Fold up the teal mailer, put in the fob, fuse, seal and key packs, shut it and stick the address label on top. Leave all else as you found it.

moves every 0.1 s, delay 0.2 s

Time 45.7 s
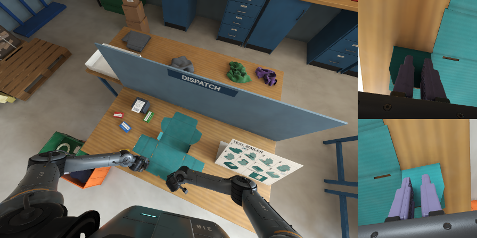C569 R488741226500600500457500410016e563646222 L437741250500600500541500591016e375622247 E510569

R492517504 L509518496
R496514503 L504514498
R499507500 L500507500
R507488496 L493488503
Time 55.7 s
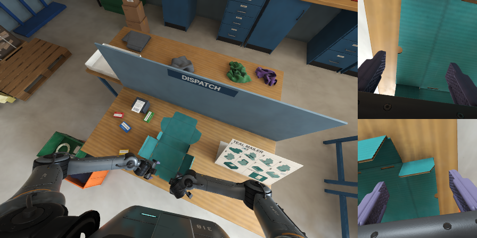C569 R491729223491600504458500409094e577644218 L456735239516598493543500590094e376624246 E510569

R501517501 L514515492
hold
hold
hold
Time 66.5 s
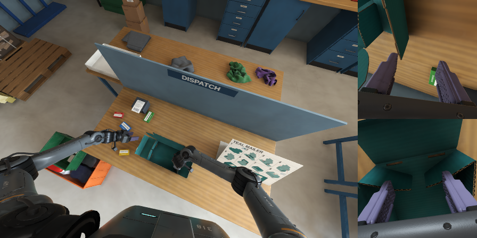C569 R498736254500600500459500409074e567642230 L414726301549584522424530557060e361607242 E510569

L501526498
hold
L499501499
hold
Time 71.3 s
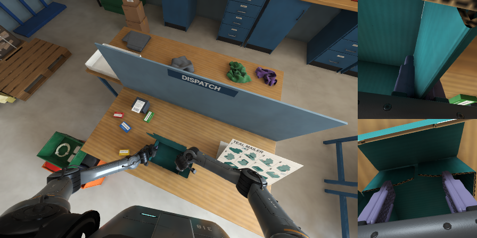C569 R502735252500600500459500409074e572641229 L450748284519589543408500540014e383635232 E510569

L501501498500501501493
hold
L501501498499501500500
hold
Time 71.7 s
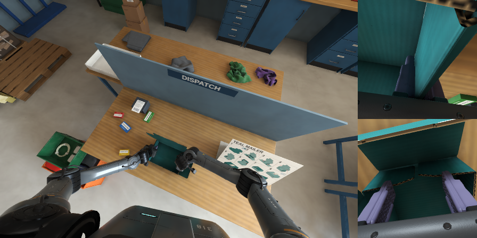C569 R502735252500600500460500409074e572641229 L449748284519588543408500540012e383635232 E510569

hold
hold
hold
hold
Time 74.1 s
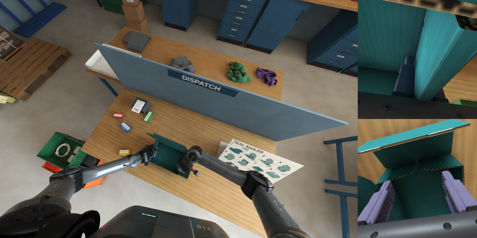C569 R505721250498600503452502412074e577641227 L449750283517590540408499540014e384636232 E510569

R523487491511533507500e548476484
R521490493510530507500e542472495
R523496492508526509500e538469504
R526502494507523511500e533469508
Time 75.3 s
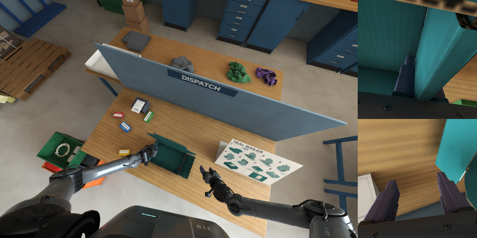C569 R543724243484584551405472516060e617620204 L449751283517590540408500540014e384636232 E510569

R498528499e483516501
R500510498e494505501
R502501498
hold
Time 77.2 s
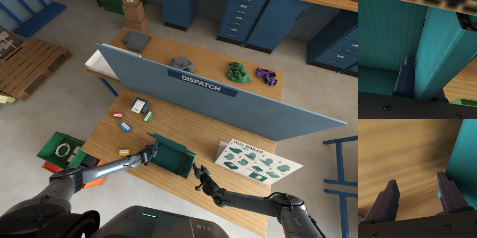C569 R532744248483582555408467521060e601635207 L449750283517590540408500540014e384636232 E510569

R485480504
R481482507
R475487510e490504510
R473493511e484507512 L500506497
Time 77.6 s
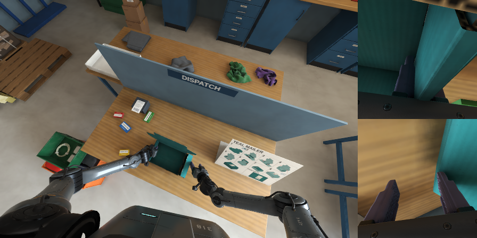C569 R527737250483582554408467521060e602634208 L450750283517590540408500540014e384636232 E510569

R472498511e481510510
R473501510e480510508
R475501510e481509508
R476500509
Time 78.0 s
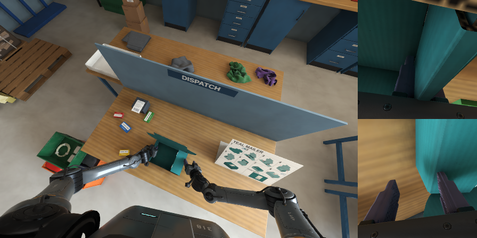C569 R514733255483582555408467521060e596637213 L450750283517590540408500540014e384636232 E510569

R477500509
R481501506500500499487
R489505502498502496500
R497510498496504492478
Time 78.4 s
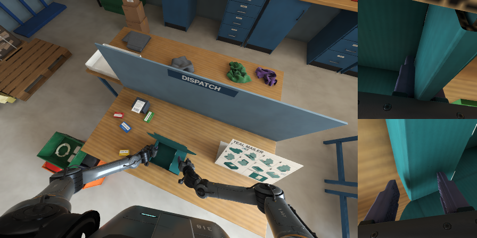C569 R504733260483582555408467521060e588641215 L450750283517590540408500540013e384636232 E510569

R502514496495506489500
R501516495495507489481
R500518495495507489500
R499518495495506490490
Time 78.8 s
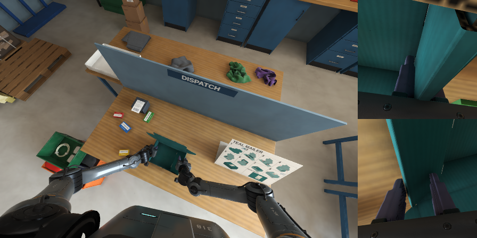C569 R503736260496586551406479528039e580644216 L449751283517590540408500540014e384636232 E510569

R501518495496505492490
R500519495496503494500
R501519495498502496500
R501516496499501499490
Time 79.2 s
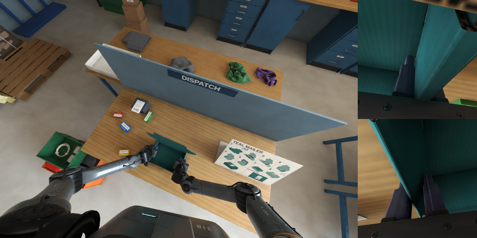C569 R505742258515588545408496538022e569647215 L449751283517590540408500540014e384636232 E510569

R501512497499500500490
R499508498500500500492
R499506498500500500492
R498505498500500500493
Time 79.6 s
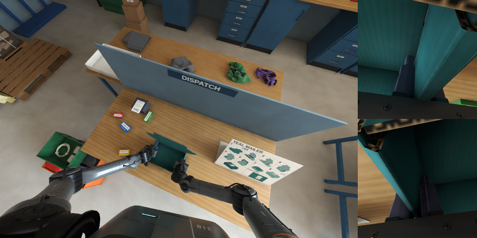C569 R506747258519588543408500540016e566648214 L449750283517590540408500540014e384636232 E510569

R498505498500500500493e497500503
R498505498500500500494
hold
hold
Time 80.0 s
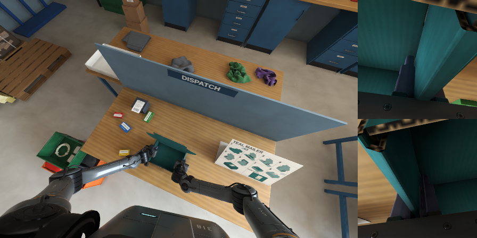C569 R506747257519588543408500540013e566648214 L449750283517590540408500540014e384636232 E510569

hold
hold
hold
hold
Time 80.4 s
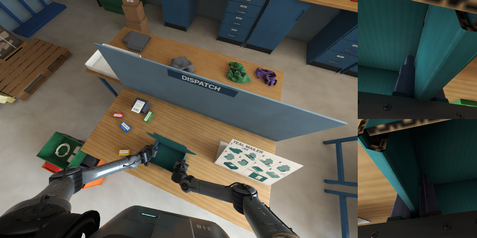C569 R506747257519588543408500540013e566648214 L449750283517590540408500540013e384636232 E510569

hold
R499506498500500500508
R500507498
R500508498 L501506497
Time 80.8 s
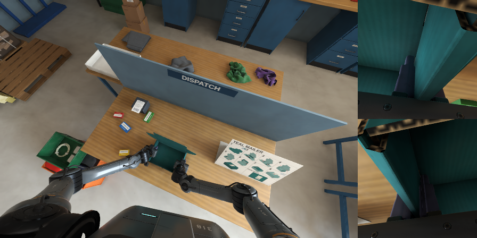C569 R506747257519588543408500540012e566648215 L449750283517590540408500540013e384636232 E510569

R500509498
R500508498500500500508
R500508498
R500508498
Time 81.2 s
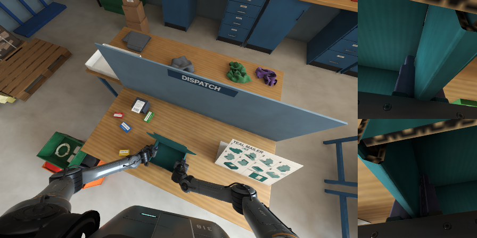C569 R506748257519588543408500540014e566648214 L449750283517590540408500540013e384636232 E510569

R501509498
R501511498
R501513499
R501514499
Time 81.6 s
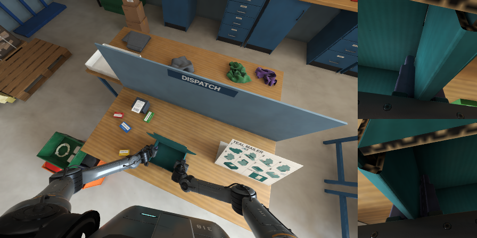C569 R506750257518589542409500540014e565648213 L449750283517590540408500540013e384636232 E510569

R501515499
hold
hold
R502507500
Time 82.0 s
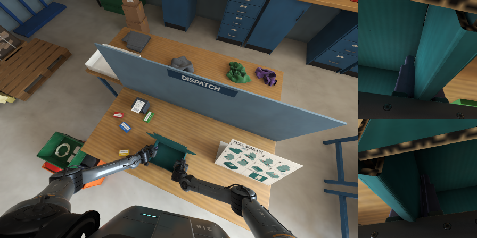C569 R506751257517590540409500540015e565649212 L449751283517590540408500540014e384636232 E510569

R502501500
R502500500
hold
R501504500
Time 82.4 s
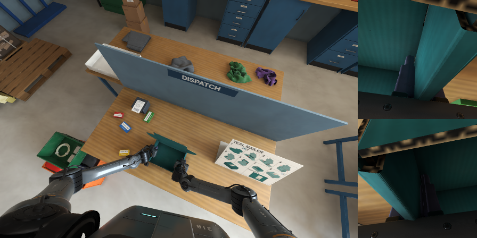C569 R506750257518590541408500540014e565648212 L449750283517590540408500540013e384636232 E510569

R501507500
R501509499
R501511499
R501513499
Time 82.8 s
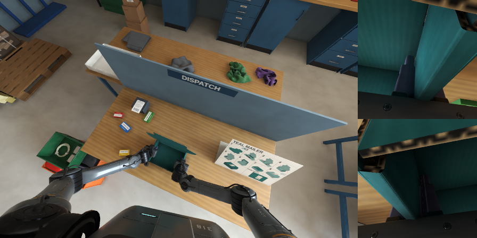C569 R506750257518589541408500540014e565648213 L449750283517590540408500540013e384636232 E510569

R501514499
hold
R502513500
hold
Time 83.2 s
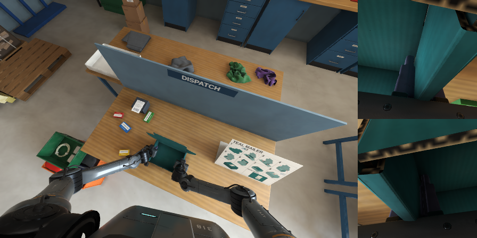C569 R506751257518590540409500540014e564649212 L449751283517590540408500540013e384636232 E510569

hold
hold
hold
R502503500504499498490 L501501497502500499490e500500501
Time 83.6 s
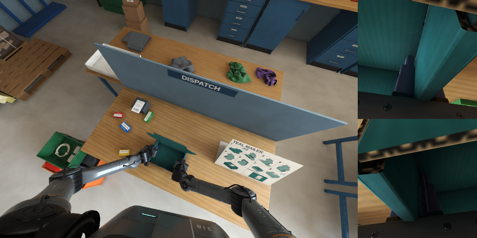C569 R506751257517590540409500540014e565649212 L449750283517590540408500540013e384636232 E510569

R503495500504499498516 L501497496503501499516
R503495500 L501497497
R502497501 L501499499
hold
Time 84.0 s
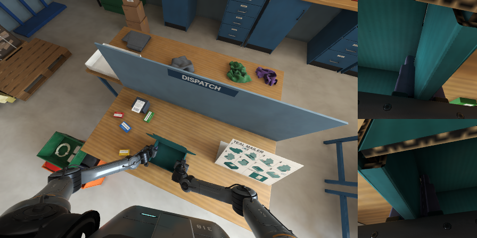C569 R506749256518589541408500540014e566648213 L449749282518589542408500540013e383635232 E510569

hold
hold
R499497499500500500514 L499496498500500500540
R495480491 L495475488500500500540
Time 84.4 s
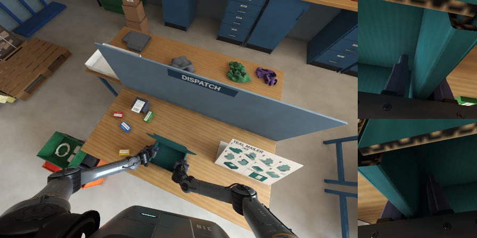C569 R507749257519588543408500540030e566648214 L449749282518589542408500540030e383635232 E510569

R492462482e515493514 L488454480500500500540
R492455476500499500500e517489522 L474450483500500500527
R497456475499495501500e519487524 L463455496500499500500
R505462474496485503500e536484514 L453466510500497500500
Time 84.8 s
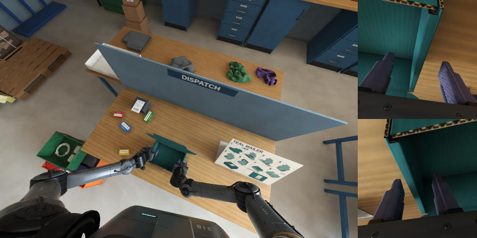C569 R504737252518589543408500539044e569647216 L446736276518589542409500540070e375629230 E510569

R513468473492476506500e555480498 L445477519499493499500
R518470472491471507500e565477480 L444482520498482499500
R518470473492470508500e565474466 L443484517497471499500
R518470471492470509500e560470459 L444485513496466499500
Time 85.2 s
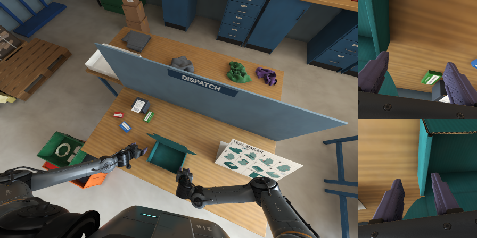C569 R506723241505592540402497520044e585640222 L427723280516589543406500535085e360610231 E510569

R518470471492470509500e553466465 L444485513496465500500
R518471473492471508500 L445485514496464500500
R517475475492475507500 L445485513496464500500
R512485483495485504500 L444484512496465500500
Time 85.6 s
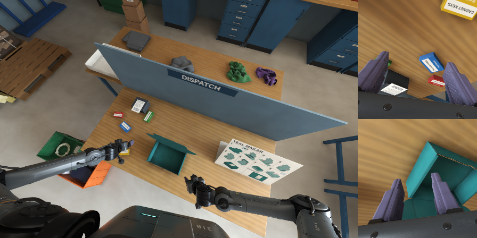C569 R515708228476594522406483471044e610627207 L400715287494591540402502481085e354597232 E510569

R505496493498494501500 L446485511496466500500
L452487509497469500500
R499500501 L462489507497474499500
R500500500 L479494503498485499500
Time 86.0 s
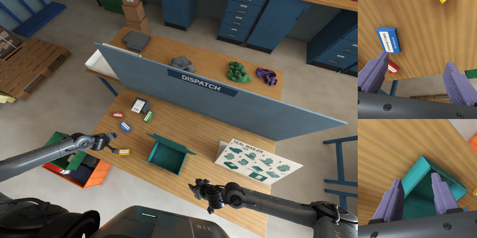C569 R519702222468594511414476455044e619618204 L376708292477593527424500435085e351589234 E510569

hold
hold
hold
hold
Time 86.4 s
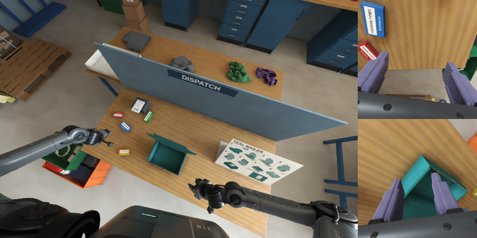C569 R518702222468594511414476455044e619618205 L368706293473594521438500422085e351588235 E510569

hold
L500501500
R500500501 L500501501
hold
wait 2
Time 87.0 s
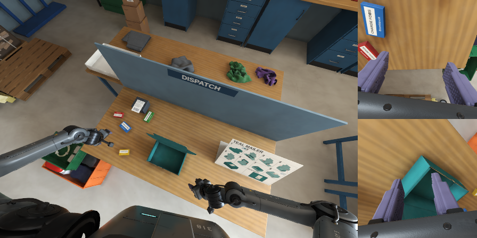C569 R518702222468594511414476455044e619618205 L368706294473594521437499422085e351588236 E510569

B501500500
B510499496
B524496489
R501500504 B538494483
L502500503 B545493480
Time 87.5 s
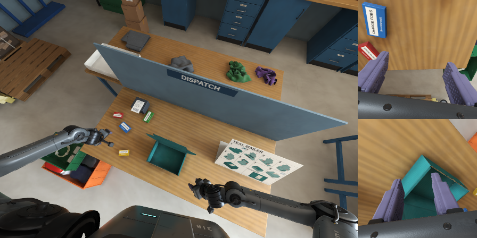C569 R518702222468594511414476455044e619618205 L368706293473594520437499422085e351588236 E510569

B543494481
B532495486
B516497493
hold
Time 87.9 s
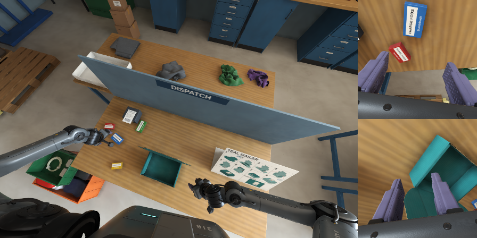C569 R519702223468594511414476455044e618619204 L369706294473594521437500422085e350588233 E510569

hold
hold
hold
hold
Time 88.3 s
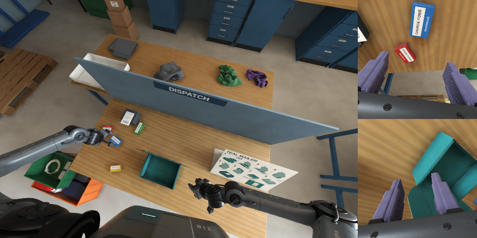C569 R518702222468594511414476455044e619618205 L368706294473594521437499422085e351588236 E510569

hold
R500501500 L500501500
R500506500e500506500 L500506500e500506500
R500514500e500515500 L500514500e500514500
R500521500e500521500 L500521500e500521500
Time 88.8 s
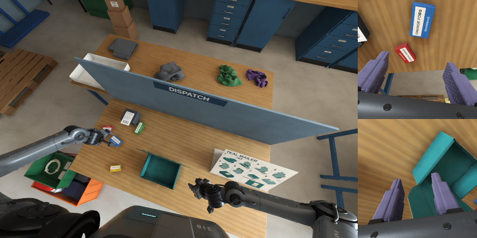C569 R518703223468594511414476455044e619618205 L369706294473594521437499422085e351588235 E510569

R500525500e499523499 L500525500e501525500
R500526500e499522499 L500526500e501525500
R500522500e500520500 L500522499e500522500
R500519500e500520500 L500519500e500519500
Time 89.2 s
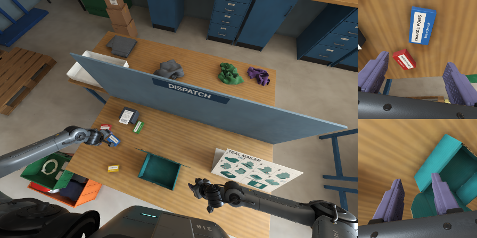C569 R518704223468594511414476455044e618618205 L369707294473594521437499422085e351588235 E510569

R500519500e500520500 L500519500e500520500
R500521500e500520500 L500520500e500521500
R500518500e501519500 L500518500e500518500
R500511500e502515501 L500511501e499512501
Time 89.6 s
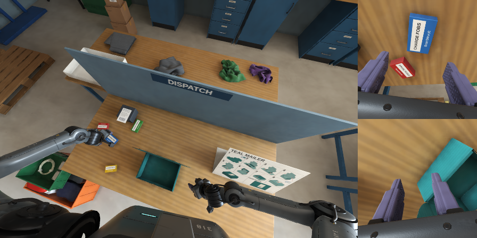C569 R518704222468594511414476455044e618619205 L369708294473594521437499422085e352589235 E510569

hold
hold
hold
hold
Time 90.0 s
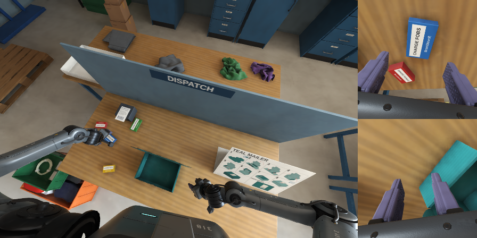C569 R518702223468594511414476455044e619618205 L369706294473594521437499422085e351588236 E510569

hold
R500500500 L497512500500499500500
L495525501500498500500
L495530500500497500500
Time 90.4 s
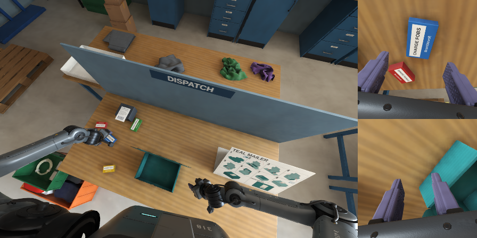C569 R518703223468594511414476455044e619618205 L368707294473594521438500422085e351588236 E510569

L495528501501497500500
L493527503501498500500
L493527503
L494523503
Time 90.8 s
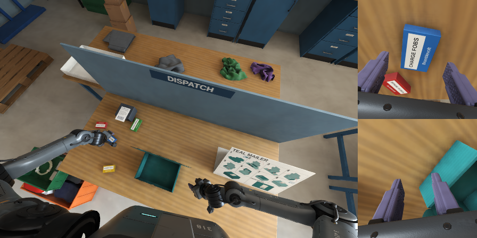C569 R518702223468594511414476455044e619618205 L366719294473594520441500419085e354598235 E510569

L495518503
L496510503
hold
hold
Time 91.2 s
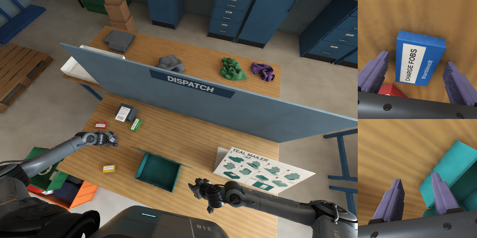C569 R518703223468594511414476455044e619618205 L363729296473594520441500419085e358606235 E510569

L500500500500499500460
L500500500500499500460
L500500500500500500460
hold
hold
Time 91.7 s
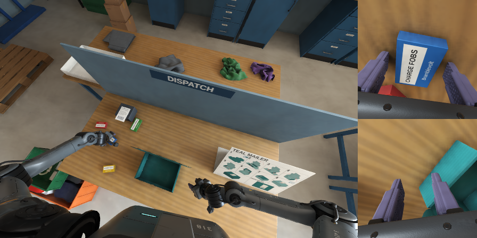C569 R518703223468594511414476455044e619618205 L363729296472594520442500419085e359607235 E510569

L500500500500500500460
L500500500500500500460
L500500500500500500490
L500499500500500500490
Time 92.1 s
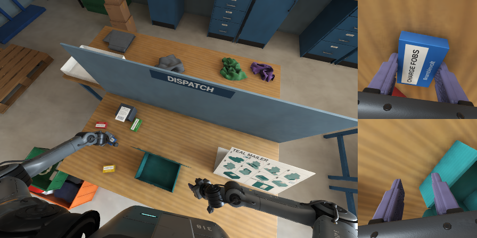C569 R518703223468594511414476455044e619618205 L363729296472594520441500419056e359607235 E510569

L500491500500500500490
L500482500
L499470500
L500464500
L500476500
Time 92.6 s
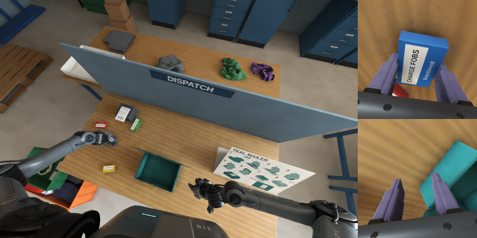C569 R518703223468594511414476455044e619618205 L363725296472594520441500419055e357603235 E510569

L500492500
hold
hold
hold
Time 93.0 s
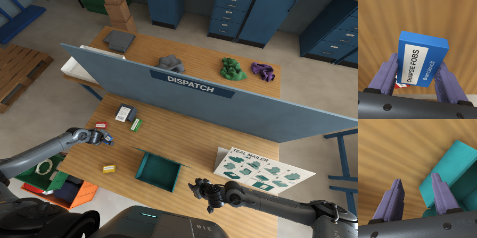C569 R518703223468594511414476455044e619618205 L363715296472594520441500419055e353595235 E510569

hold
hold
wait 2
L517484485500507500500
L535471469500516500500
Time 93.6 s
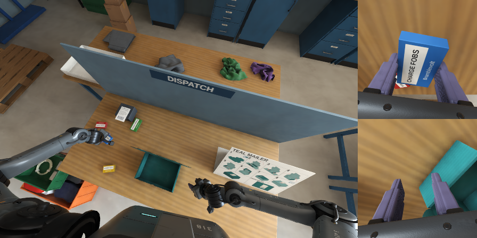C569 R518703223468594511414476455044e619618205 L363715296472594520441500419055e353595235 E510569

L542475461500525500500
L545487461500532500500
L547494461500535500500
L547496460500536500500
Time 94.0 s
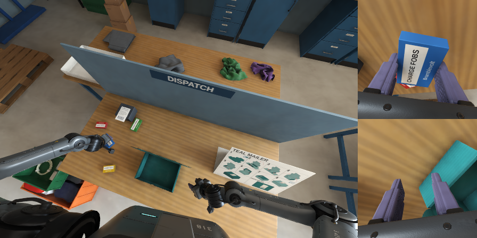C569 R518703223468594511414476455044e619618205 L375706285477594526425500434055e350583234 E510569

L545496460500536500500
L545496460500536499500
L547496461500536499500
L549496462500534500500
